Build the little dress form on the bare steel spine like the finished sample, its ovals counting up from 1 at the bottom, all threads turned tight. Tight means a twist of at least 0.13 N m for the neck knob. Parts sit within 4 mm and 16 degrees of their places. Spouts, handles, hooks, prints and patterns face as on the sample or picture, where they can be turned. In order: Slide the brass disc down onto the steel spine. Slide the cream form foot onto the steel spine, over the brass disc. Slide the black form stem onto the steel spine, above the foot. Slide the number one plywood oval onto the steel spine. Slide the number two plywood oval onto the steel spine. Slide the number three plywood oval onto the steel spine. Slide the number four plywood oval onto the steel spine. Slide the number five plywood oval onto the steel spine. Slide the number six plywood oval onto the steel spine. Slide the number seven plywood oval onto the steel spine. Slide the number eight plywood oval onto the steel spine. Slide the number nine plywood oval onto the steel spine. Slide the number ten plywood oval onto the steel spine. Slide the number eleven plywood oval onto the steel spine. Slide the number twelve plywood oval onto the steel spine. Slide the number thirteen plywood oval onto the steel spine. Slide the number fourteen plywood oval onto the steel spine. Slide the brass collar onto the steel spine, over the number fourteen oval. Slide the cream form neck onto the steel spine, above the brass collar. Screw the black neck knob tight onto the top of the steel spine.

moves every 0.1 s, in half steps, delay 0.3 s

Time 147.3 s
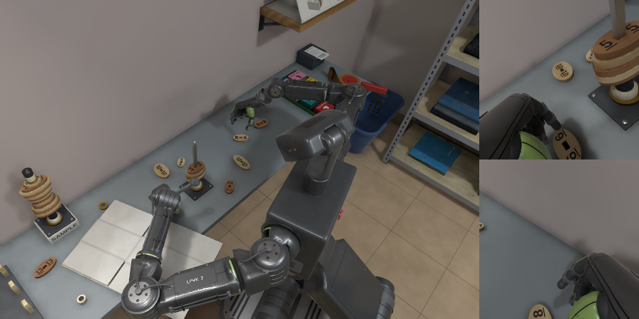C548 R519762537482593467412500548035t515512624i515582625m506543575r490540566l478539560e622712524 L459771437516598513562500422035t515488625i515419625m506456574r490460566l479461560e458723335

hold
hold
hold
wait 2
L501504498
hold
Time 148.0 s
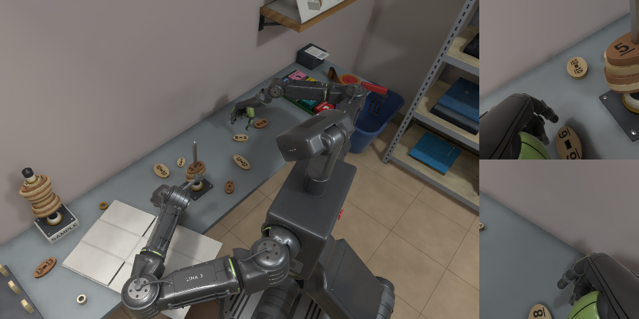C548 R519762537483593467412500548035t515512624i515582625m506543575r490540566l478539560e622712524 L459770437513598514573501432054t515500624i515406625m506456574r490460566l479461560e458723337

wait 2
L492516507498498499500
L486530511
L487536510
L495532503t500494500i500506500
L500522500t500488500i500512500
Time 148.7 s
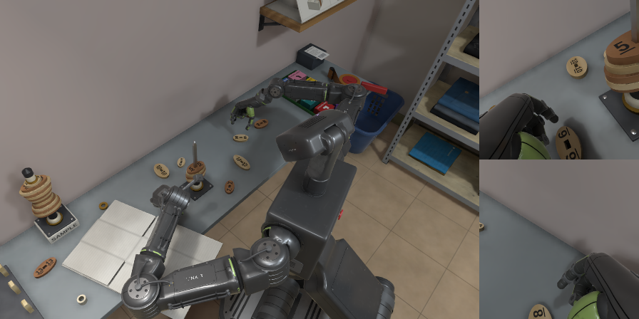C548 R519762537482593467412500548035t515512624i515582625m506543575r490540566l478539560e622712524 L458773438513598514573500432054t515500624i515406625m506456574r490460566l479461560e458725339

Li500512500
Lt500497500i500503500
Lt500493500i501506500m500500498r500500498l500500498
Lt500489500i501511500m500500497r500500497l501500497
Lm500500497
